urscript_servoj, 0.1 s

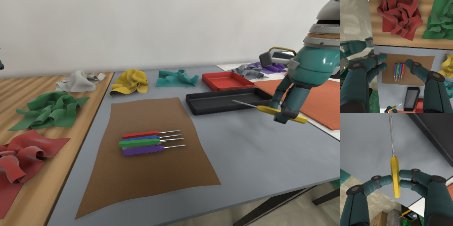R joints 54 82 -58 122 -99 79 -79, 359 -314 66, 0 0 -100, 68 -74 0, 12, tips 0 -16 130, 12 13 130, -12 13 130. L joints 100 69 -79 123 -77 84 74, 370 171 210, -1 0 -100, 100 0 -1, 39, tips 0 29 145, 12 -28 146, -12 -28 146. Torso joints 480. Base. Head -12 38. Camera 193 -18 248, 77 -17 -61, -21 -98 0
servoj([0.9489, 1.4237, -1.0062, 2.1346, -1.7336, 1.3714, -1.3701]) # right
rq_move(232) # right
set_thumb([0.000, -0.016, 0.130]) # right
set_index([0.012, 0.013, 0.130]) # right
set_middle([-0.012, 0.013, 0.130]) # right
servoj([1.7403, 1.2075, -1.3751, 2.1397, -1.3498, 1.4587, 1.2880]) # left
rq_move(176) # left
set_thumb([0.000, 0.029, 0.145]) # left
set_index([0.012, -0.028, 0.146]) # left
set_middle([-0.012, -0.028, 0.146]) # left
set_torso([0.480])
set_base([0.000, 0.000, 0.0000])
set_head([-0.2107, 0.6608])

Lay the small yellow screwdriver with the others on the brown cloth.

servoj([0.9649, 1.3734, -1.0042, 2.1426, -1.7456, 1.4065, -1.1645]) # right
rq_move(255) # right
set_thumb([0.000, -0.013, 0.128]) # right
set_index([0.012, 0.011, 0.130]) # right
set_middle([-0.012, 0.011, 0.130]) # right
servoj([1.7389, 1.2070, -1.3759, 2.1386, -1.3502, 1.4579, 1.2871]) # left
rq_move(175) # left
